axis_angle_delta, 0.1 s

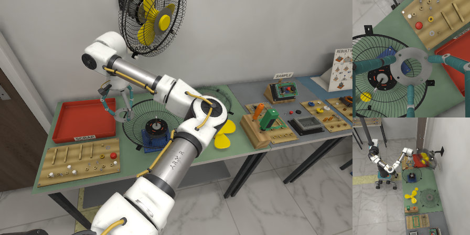R 582 -173 1036, 0 0 -100, 85 52 0, 72, tips 0 -41 199, 37 23 199, -38 21 199. Base. Camera 9 -314 1601, 69 -10 -72, -9 -99 6

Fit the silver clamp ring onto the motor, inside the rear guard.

position: 1.5 -6.5 0.0; rotation: -0.14 0.07 0.99 3.0; gripper: 5.8; thumb: 0.0 1.5 -0.2; index: -2.0 -1.3 -0.4; middle: 2.2 -1.2 -0.4
base: 0.0 0.0 0.0
